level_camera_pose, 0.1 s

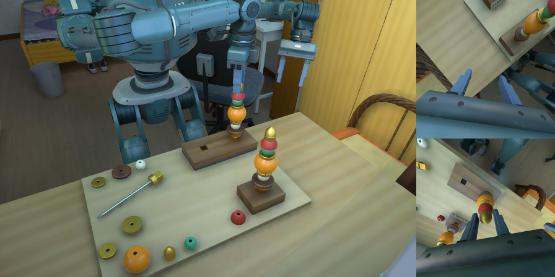R 85 388 734, 0 100 0, 30 0 95, 32. L 265 435 854, -17 91 -38, -91 0 41, 60. Base. Camera 1404, 0 62 79, 100 0 0
R521597433500600500530500595032 L566609464483591462409500541060 B500500500

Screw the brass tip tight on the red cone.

R521597433500600500481500598032
